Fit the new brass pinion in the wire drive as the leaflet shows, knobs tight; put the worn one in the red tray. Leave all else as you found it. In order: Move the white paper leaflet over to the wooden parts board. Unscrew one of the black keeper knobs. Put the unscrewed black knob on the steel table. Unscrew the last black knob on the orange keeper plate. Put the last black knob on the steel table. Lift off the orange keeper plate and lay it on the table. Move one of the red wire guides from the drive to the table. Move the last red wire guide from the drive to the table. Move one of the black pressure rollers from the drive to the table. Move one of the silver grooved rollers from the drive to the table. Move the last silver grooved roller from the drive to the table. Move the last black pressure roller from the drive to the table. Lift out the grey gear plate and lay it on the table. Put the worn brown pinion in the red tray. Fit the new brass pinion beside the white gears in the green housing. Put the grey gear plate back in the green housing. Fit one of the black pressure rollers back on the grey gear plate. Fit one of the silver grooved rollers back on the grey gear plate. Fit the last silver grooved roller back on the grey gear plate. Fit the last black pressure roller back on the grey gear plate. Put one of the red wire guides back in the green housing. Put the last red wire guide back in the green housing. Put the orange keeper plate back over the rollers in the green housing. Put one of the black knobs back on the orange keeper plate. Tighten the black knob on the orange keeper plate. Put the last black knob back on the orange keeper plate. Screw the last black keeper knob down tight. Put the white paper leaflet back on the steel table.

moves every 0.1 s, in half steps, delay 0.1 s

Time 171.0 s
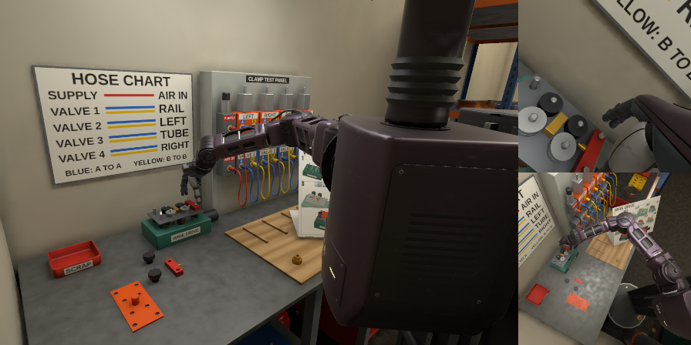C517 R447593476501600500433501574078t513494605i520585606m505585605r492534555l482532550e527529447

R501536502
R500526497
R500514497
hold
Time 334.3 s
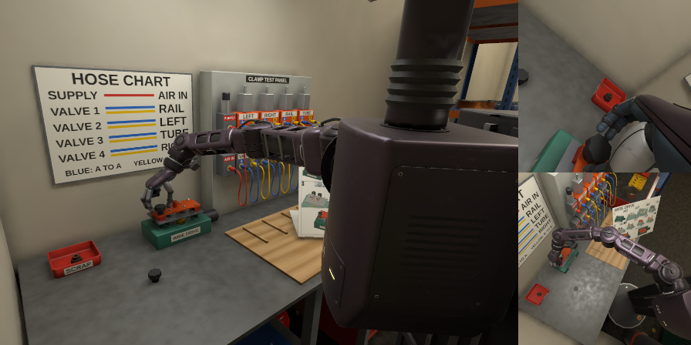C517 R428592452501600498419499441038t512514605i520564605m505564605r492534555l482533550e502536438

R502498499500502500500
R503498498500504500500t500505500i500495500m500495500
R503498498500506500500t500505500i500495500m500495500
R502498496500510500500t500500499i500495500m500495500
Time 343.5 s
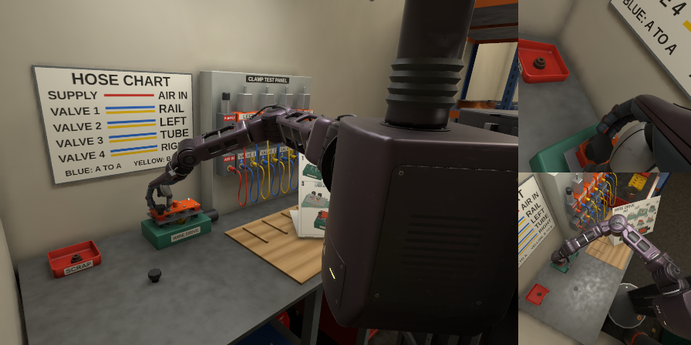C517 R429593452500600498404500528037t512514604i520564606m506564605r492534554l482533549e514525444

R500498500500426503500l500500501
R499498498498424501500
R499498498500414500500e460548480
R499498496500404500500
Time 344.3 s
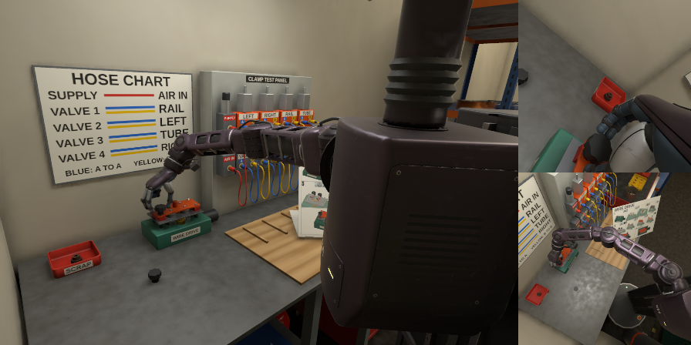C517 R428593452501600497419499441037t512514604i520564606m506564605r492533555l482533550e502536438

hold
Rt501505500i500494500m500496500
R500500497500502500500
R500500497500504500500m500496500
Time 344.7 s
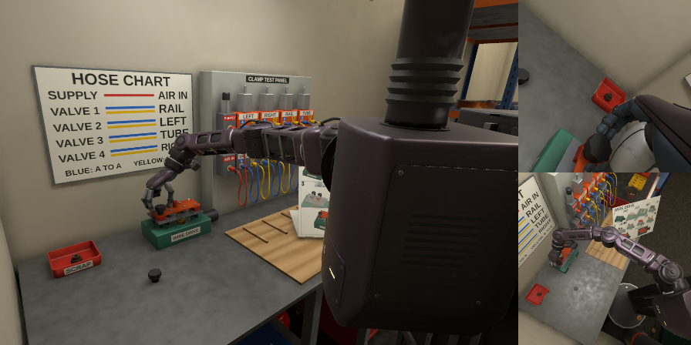C517 R428592452500600497419499441033t512516604i520561606m506562605r492533555l482533550e502536438

R502498496500506500500t500504500i500494499m500496500
R502498496502512499500t500499500i500499499m500496500
R503498498500520500500i500499500m500496500
R503498498500538500500m500495500
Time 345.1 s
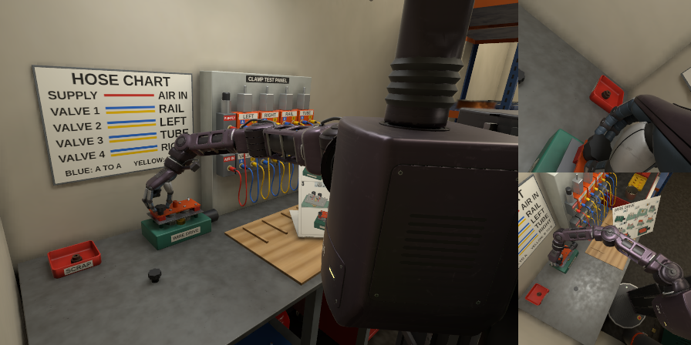C517 R428593452501600498416499446028t512518604i520558605m506558605r492533555l482533550e503536439

R504498499500558500500t501506500i500498500m500499500
R504498499500572500500t501511499i500495499m499497499r500501498l500500498
R504498499500578500500t501515497i499493498m499494497r500500497
R503498498500578500500l501500498
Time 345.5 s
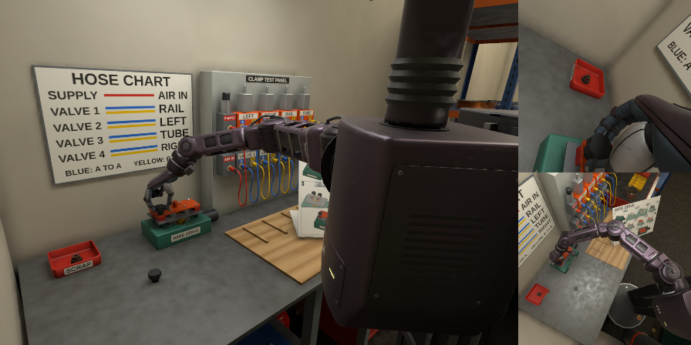C517 R428593452500600498401500483025t512520605i520558606m505558606r492534554l482533549e512533443

R502498496500580500500t501513497i498490498m500491497r500500498l501500498
R502498496500580500500r500500498
R502498496501584502500t502512497i499490498r500500498l500500498
R500498497501598502500r500500498l500500498
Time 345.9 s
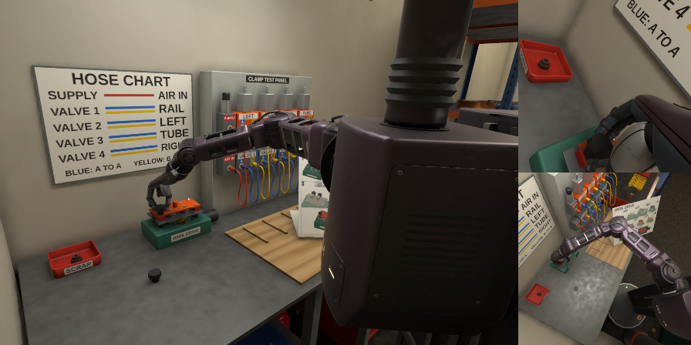C517 R428593452500600498404500529024t511521604i520557606m505558605r492534552l483533547e516530444

R500498497501610502500
R500498497500616500500t503513497r500500498l500501498
R502498496502614499500e424498464
R502500496502608499500e415486456
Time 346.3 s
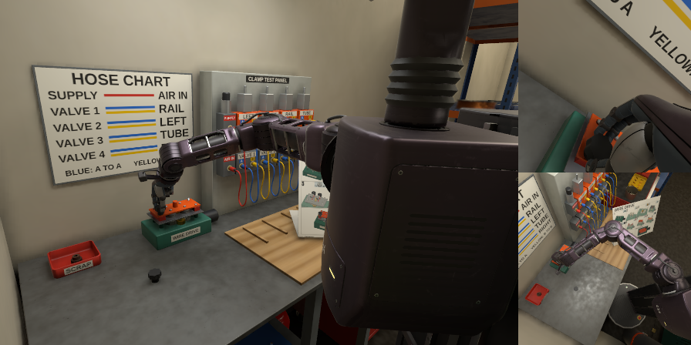C517 R428593452497600499455500589024t512520604i520556606m505557605r492533549l482533545e508531441

R502502496500602497500r500501499l500501499e404464444
R504502495499604496500
R503500498500608497500
R500496497502580499500e414472414
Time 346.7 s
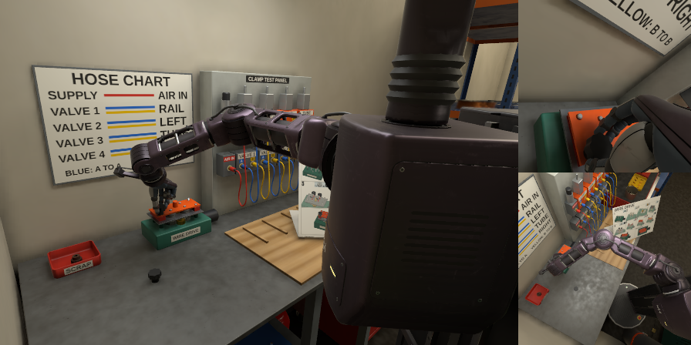C517 R429593452498600500523500597024t513520605i521557606m505557605r492534548l482534543e490525430

R499494496503540500500m500493498r500501499l500501499
hold
R502496496500502500500
hold
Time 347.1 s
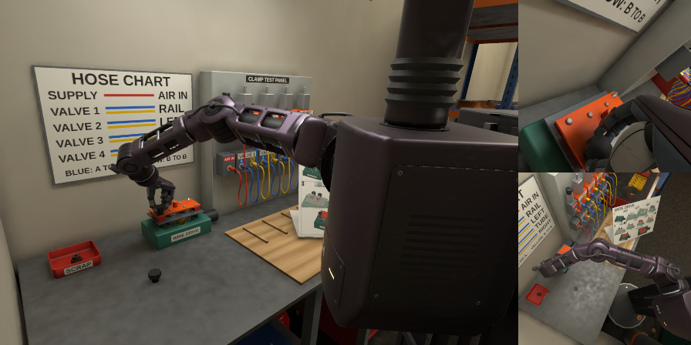C517 R428593452498600502548499588024t512520605i520556606m506557605r492535547l482535543e480521420

R502498496500498500500t502509498i499495498m500496498
R502498496500492500500t500501500i500499500m500499500
R502496496500480500500t500498500i500502500m500502500
R502498499500458500500t500496500i500503500m500504500
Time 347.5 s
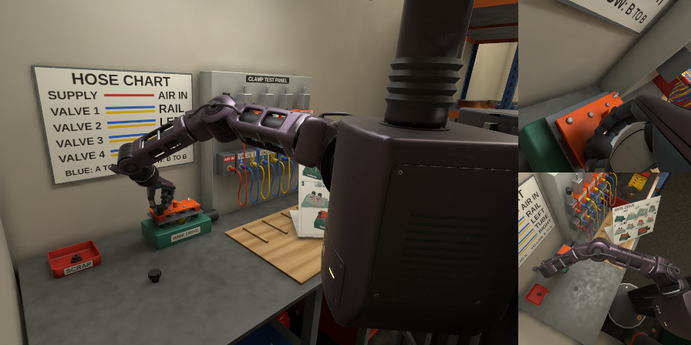C517 R428593452498600502545499589026t512519605i521557606m506558606r492535547l482535543e480521420

R503500498499434498500t500493500i500508500m500507500r500500501l500499501e555486551
R503500498499408498500i499507500m500507500r500498503l500498502e579506573
R502498496498392501500t500498500i499504500m500504500r500499505l501498505e602528584
R502496499500384503500m500500499l500499503e610540578
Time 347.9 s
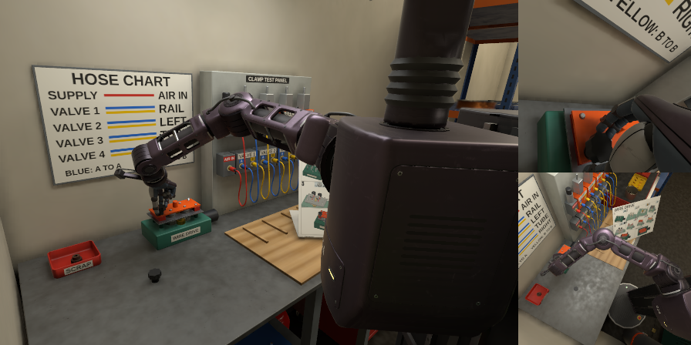C517 R428593452499600501497499600039t512513605i520565606m506565606r492534549l482534544e489519429

R503496500500382503500r500500503
R503496500501382502500l500500501
R502498499498388501500r500500502
R502498499498402501500r500500503l501499503
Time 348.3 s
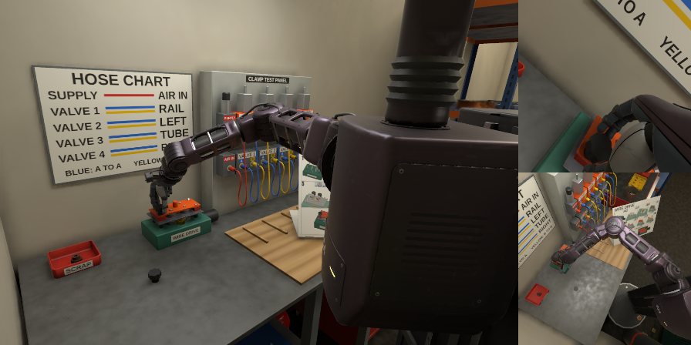C517 R428593452499600499426500568038t512514605i520565606m506564605r492534553l482533547e508524441

R500498500500416503500r500500502l500500501
R500498500500424503500r500500502l500500501
R500500500498426501500l500500501
R500500500500426500500
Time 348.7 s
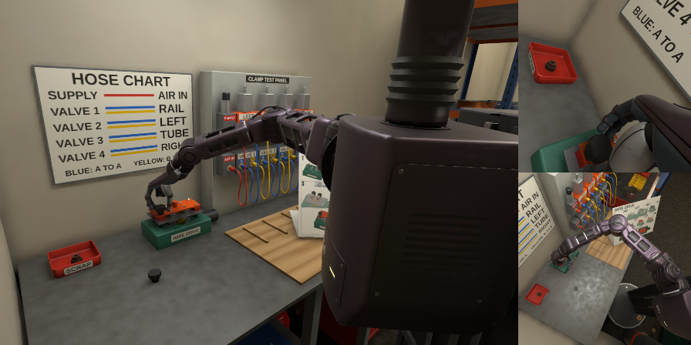C517 R429593452500600498401500517038t512514605i520565606m506564605r492534555l482533549e514526444

R500498500501424502500e478540491
R499496498501414502500
R500500497500404500500
R501498494498426501500
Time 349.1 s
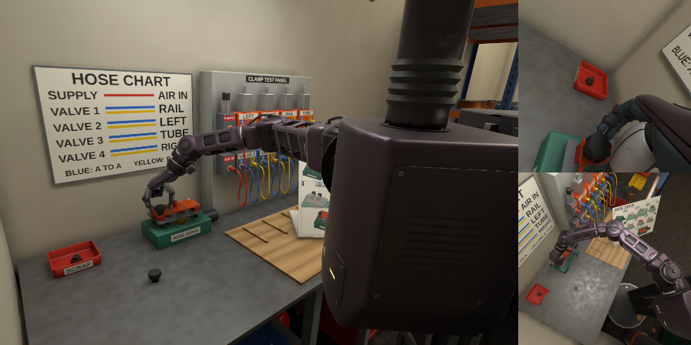C517 R428592453501600498407500463038t512514605i520565606m506564605r492534556l482533550e510532442

R501500492498462501500
R502498496
hold
hold
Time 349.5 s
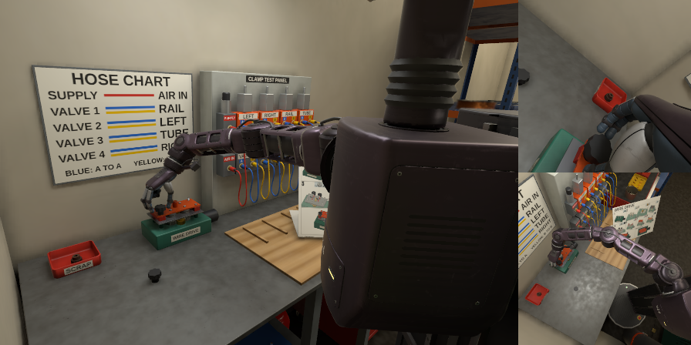C517 R428593452501600497419499441038t512514605i520564606m506564605r492534556l482533550e502535438

Rt500505500i500494500m500496501
hold
Rt500506500i500494500m500495500
Rt500505500i500493500m500494500
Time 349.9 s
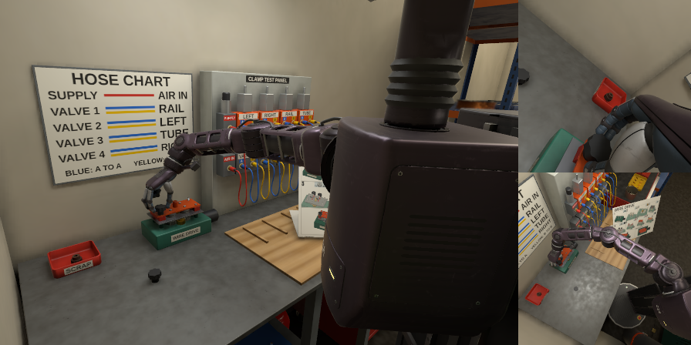C517 R428593452501600497419499441030t512518605i520560606m506561606r492534556l482533550e501535437

Rt501500500i500493500m500494500
Ri500498500m500495500
Rt501510498i499495498m499497498r500500499
Rt502522494i499491497m499493497r500500497l500501498
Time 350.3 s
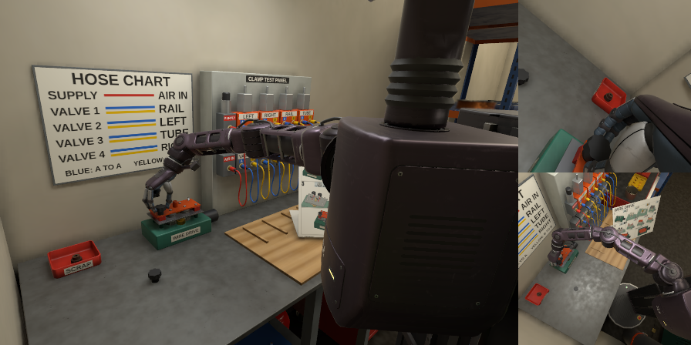C517 R428592452501600497419499441027t513517605i520557606m506557606r492534556l482533550e501535437

Rt503531489i498486495m499489495l501500498
Rt503528490
Ri498484495m500487495r500500498l501500498
R502498496501502502500r500500498
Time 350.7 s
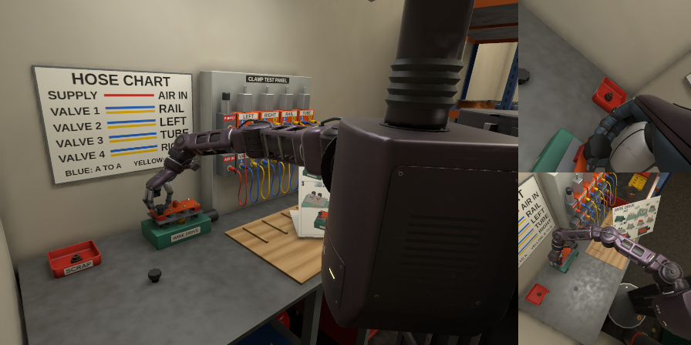C517 R428593452501600497419499441023t512521604i520557606m505557605r492534553l483533548e501535437

R502498496501506502500t503527490r500500498l500500498
R502498496500510500500r499500498l500500498
R502498496500516500500
R502498496500522500500i497485495r500500498l500500498
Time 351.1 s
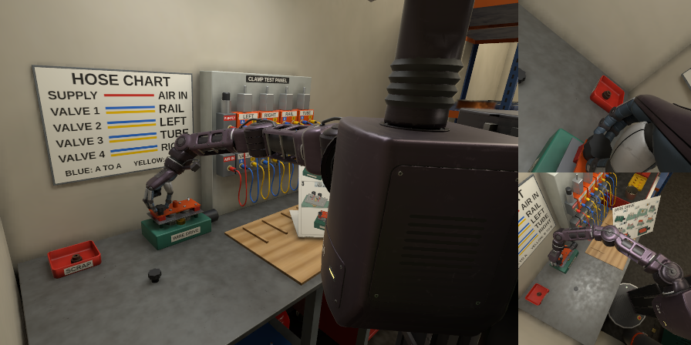C517 R428593452501600498417499445023t511521604i521556606m506557605r492534551l482533545e503535438

R503498498500536500500
R502498499502562499500
R503498498500580500500t505528490r500501498l500501499
R503498498498584501500
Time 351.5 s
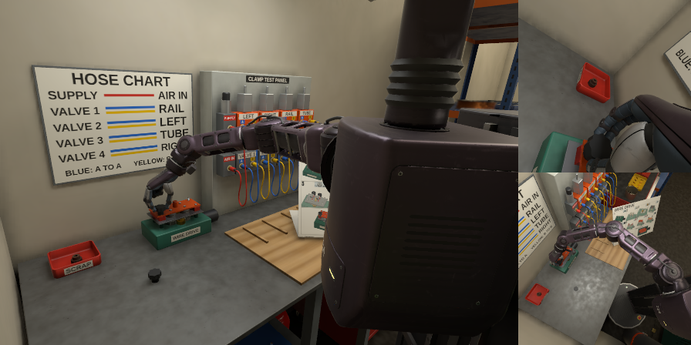C517 R428593452501600498403500474023t511521604i520556606m506557605r492534549l482533544e510533442

R503500498498580501500
R502500496500580500500
R502498496500582500500
R502498496500580500500t506527490r499501499l500501500
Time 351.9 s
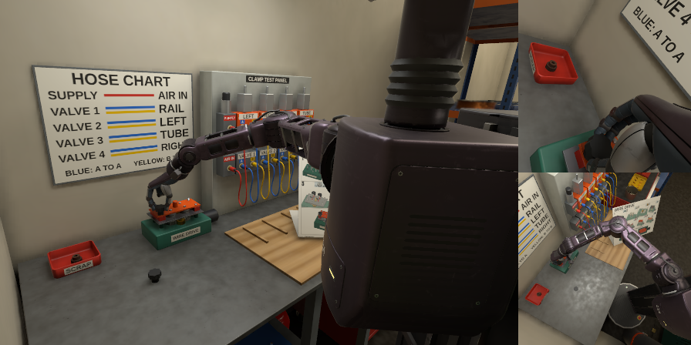C517 R428593452499600498402500522023t511521604i520556606m506557605r492534548l482534543e516529444

R503498498501570502500
R502498496503562500500
R502498496502558499500
R502498496500558497500
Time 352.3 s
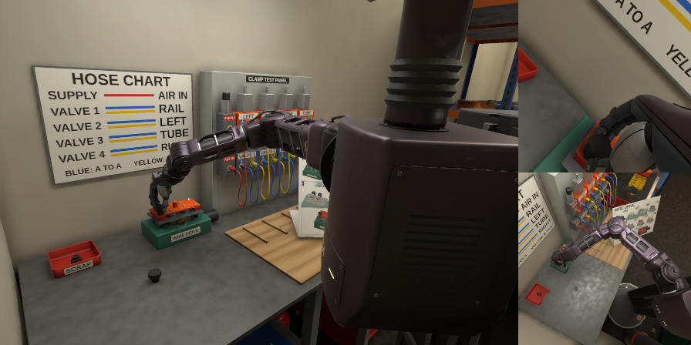C517 R428593452497600499427499568023t512521604i520556606m506557605r491535547l482535543e513529443

R502498496499558498500
R502498496500558500500
R502498496502558499500
R502498496500556497500e456498478
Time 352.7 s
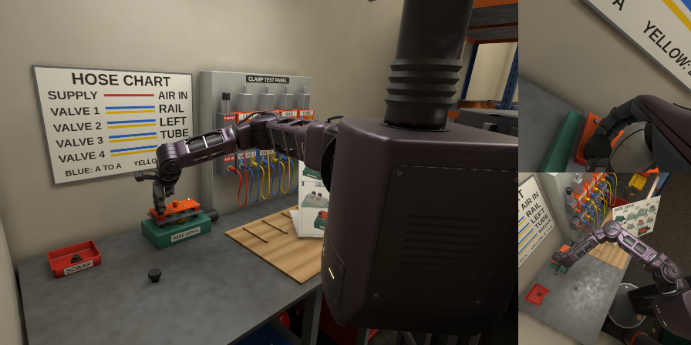C517 R428593452496600500458499591023t512521604i520556606m506557605r491535547l482535543e506530440

R502498496500556497500e447490472
R500498497500558497500e446482468
R502500496499558498500
R502498496500558500500
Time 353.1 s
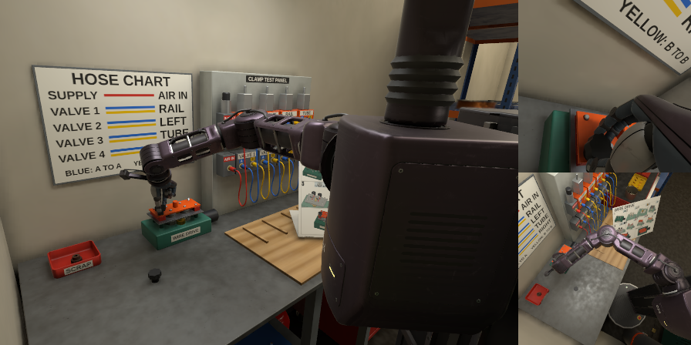C517 R428593452497600501495499600023t511521604i520556606m506557605r491535547l482535543e497528435

R502498496500556497500
R502498496500558497500e434466442
R502498496500558497500t507527490m499487494r500501500e437474435
R500496497500548500500e449488445
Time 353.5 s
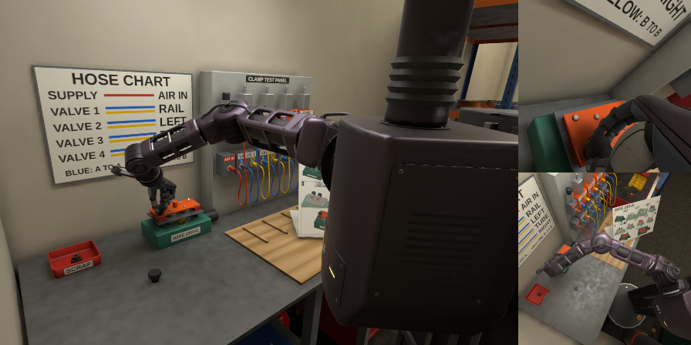C517 R428593452498600501533499594023t511521604i520556606m506557605r491535547l482535543e486523427

R500496497500528500500
hold
hold
hold
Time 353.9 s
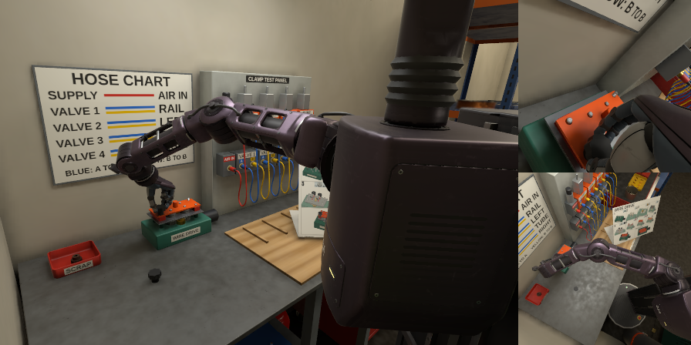C517 R428593452499600502548499588023t511521604i520556606m506557605r491536547l482535543e479522420

R502496496500494500500t504516496i498491498m499492498
R502496496500486500500t500501500i500499500m500499500
R503498498500464500500t500498500i500502500m500502500
R503498498500442500500t500496500i500504500m501504500e545482544
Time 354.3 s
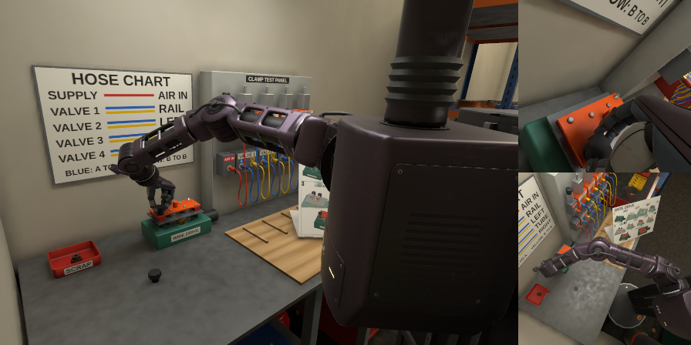C517 R428593452499600501542499591025t511520605i520557606m505558606r491536547l482535543e480521421

R503498498500418500500t500493499i500508499m500508499r500500501l500500501e567492563
R503500498500402500500r500498503l500498502e588512574
R502500496498396501500t501497500i500504500m500503500r500498505l501497503e600532575
R502498499498392501500i499500500r500499503l500499503e602540566
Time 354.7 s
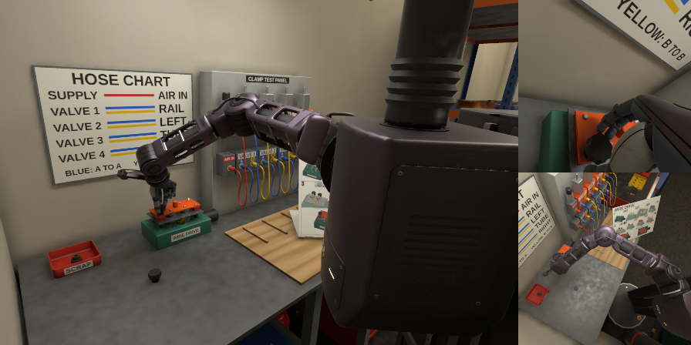C517 R428593452499600500486499599039t511513604i521565605m506565605r491535549l482534544e492519431

R501496502500392503500r500500502l500500502
R503496500501394502500r500500502l500500502
R502498499500402503500t500501500
R502500499498408501500
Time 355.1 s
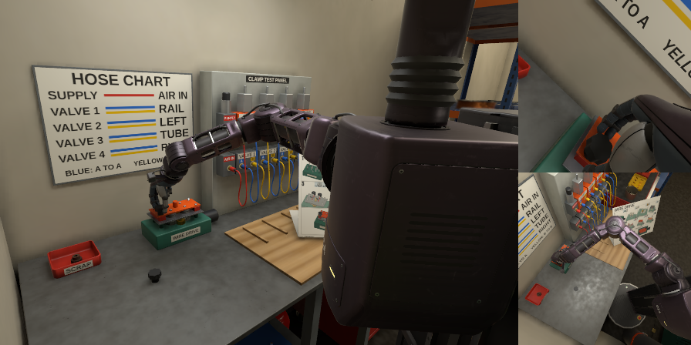C517 R428593452499600499424500564038t512514604i520564605m506565605r491534552l482533547e509524442

R502500499498416501500r500500502l501500501
R500498500498420501500l501500501
R500498503501426502500r500500502l501500501
R498498501500444503500l500500501
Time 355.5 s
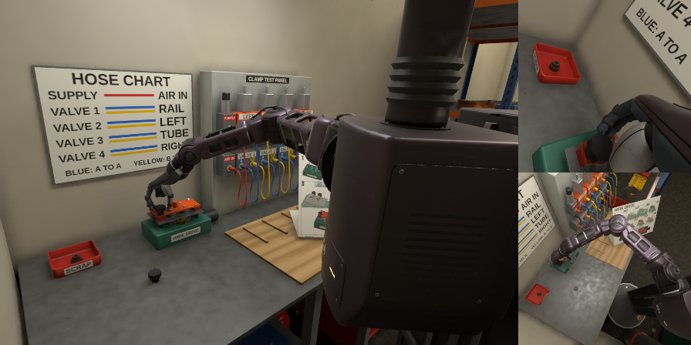C517 R429593452500600497401500513038t512514604i520564605m506565605r491534554l482533549e514526444

R500498497500470503500l500500501
Rl500500501
hold
hold
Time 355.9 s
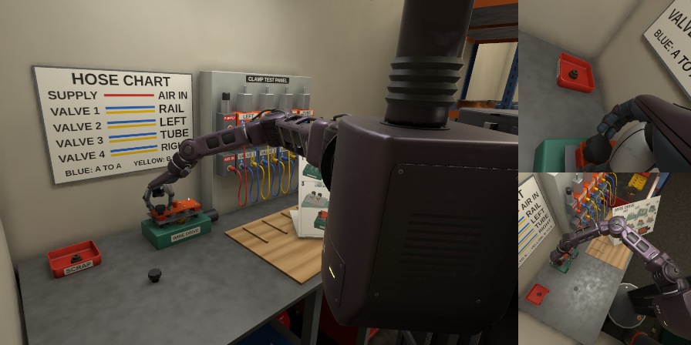C517 R428593452499600497400499494037t512514604i520564605m506565605r491534555l482533550e514528443

Rt500505500i500495500m499495500
hold
Ri500495500m500495500
Rt500504500i500495500m500495500
Rt500504500i500495500m500495500
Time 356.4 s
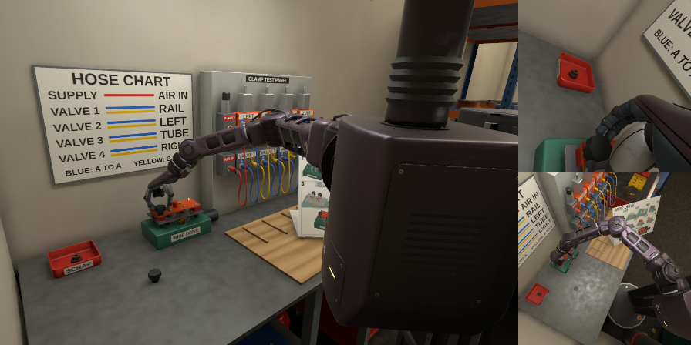C517 R428593452499600497400499494028t512518604i520559605m505560605r491534555l482533550e514528443

Rt500499500i500499500m500499500
Rt501510498i500495499m500495498r500500499l500500499
Rt502520494i499491497m500491496r500500497l500500498
Rt503527491i499487496m499488495l501500498
R500498497500502500500l501501498
R500498497500504500500t503526491i498486496m499487495r500500498l501501498
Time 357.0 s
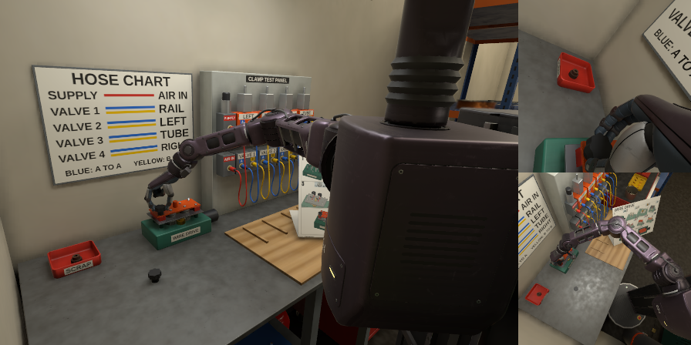C517 R428593452499600497400499494023t513521604i520557605m505557605r492534553l482533548e514528443

R500498497500508500500m500487495r500500498
R500498497500514500500r500500498l500500498
R502498499500522500500r500500498l500500498
R502498499500530500500
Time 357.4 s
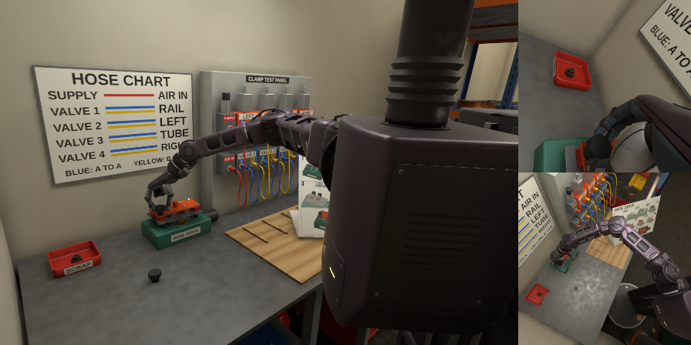C517 R428593452499600497400499501023t511521604i520556605m505557605r492534551l482533546e514528444

R502498499502542499500r500500498l500500498
R503498498502552499500
R502498499500556500500t507526491r500501498l500501499
R502498499500558500500
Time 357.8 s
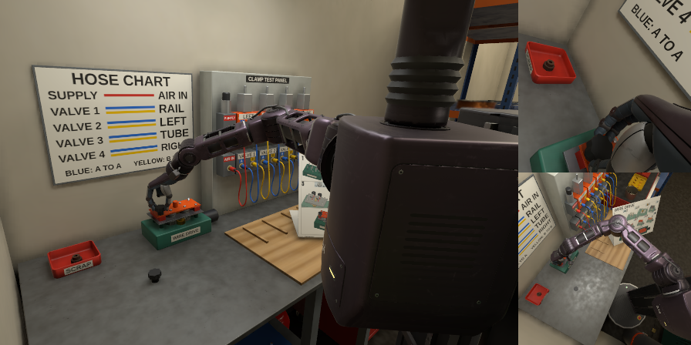C517 R428593452499600498404500529023t508521604i520556605m505558605r492534549l482533544e514526444

R503498500500560500500t510526490l500501499
R503498500501558502500
R503498500501544502500
R503498500500530500500t512526490m499486494r500501499l500501500
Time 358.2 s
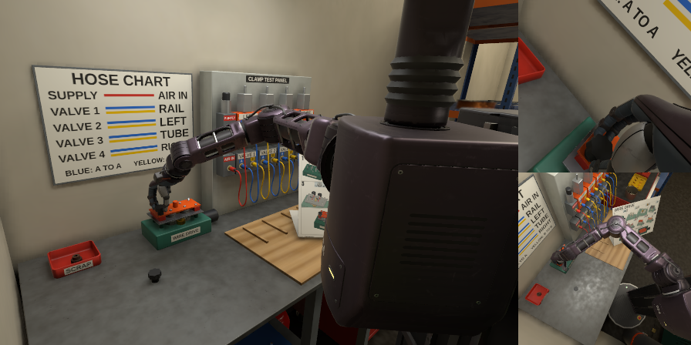C517 R428593452498600499422499562023t508521604i521555605m506558605r492535548l482535543e512526443

R503498500500522500500
R502498499500498500500
Rt514527491
hold
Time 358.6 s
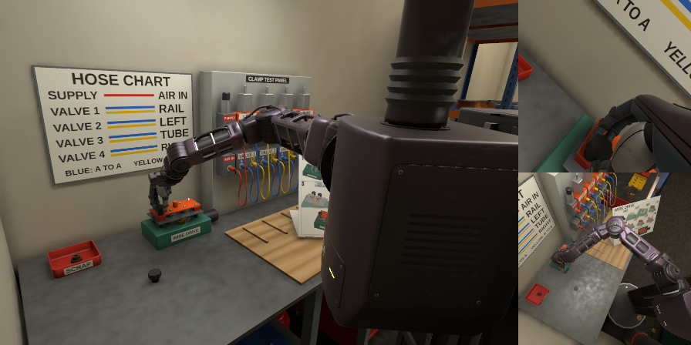C517 R428593452497600499426499567023t508521604i521555605m505557605r492536547l482535543e510526442

hold
Rt514527490
Rt512522493i497489497m499489496
R502498499500500500500t505509498i499496499m500496499
Rt500499500i500501500m500501500
R502498499500500500500t500497500i500503500m500503500
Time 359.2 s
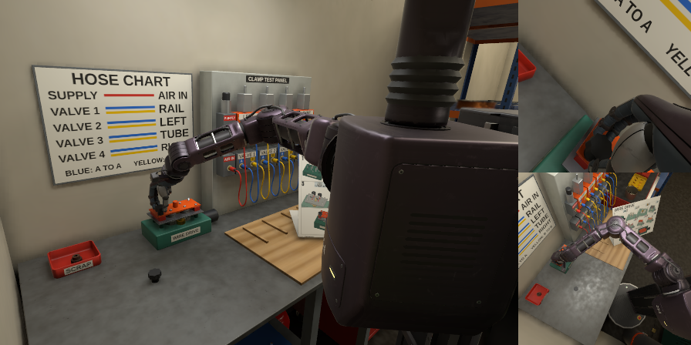C517 R428593452498600499425499566023t509521604i521556605m505558605r492536547l482535543e511526442

Rt500495500i500505500m500505500
R502484496t503488500i500513500m500512500r500498502l500500502
R501470494501498502500t503490500i499511500m500509500r500498505l500498504
R504464479501496502500t503494500i498507500m500505500r500499504l501497504
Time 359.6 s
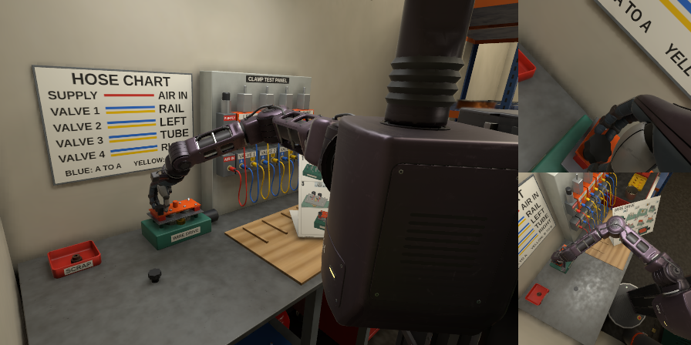C517 R428592452498600499425499566035t509515604i522562606m505563605r492536547l481535543e511526443

R509470461500494500500t502499500r500500503l501498504
R514488435500488497500r500500502l500500502
R517504412500484497500l500500502
R521526397502478499500r500500502
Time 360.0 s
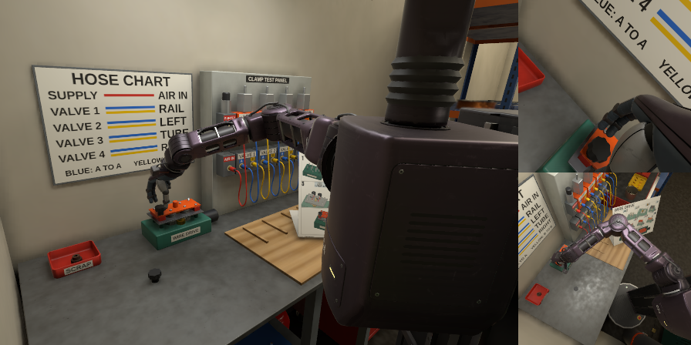C517 R430587446498600499422499563047t512509604i520569606m505569605r492534552l482533548e514524443

R522542392502474499500e488506494
R523556393500472497500r500500502l500500501e478510494
R521560394499472498500e472512489
R521560404499476498500
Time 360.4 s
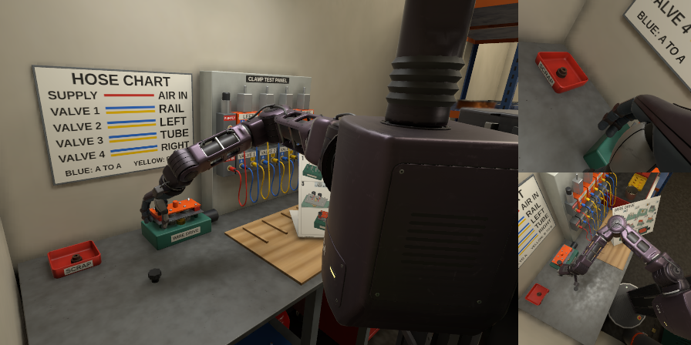C517 R434594425499600500413499549046t512510604i520569606m505569605r492534554l482533549e512526443

R517558415499478498500r500500501
R513556438500484497500
R510552460500488500500
R506542481500494500500
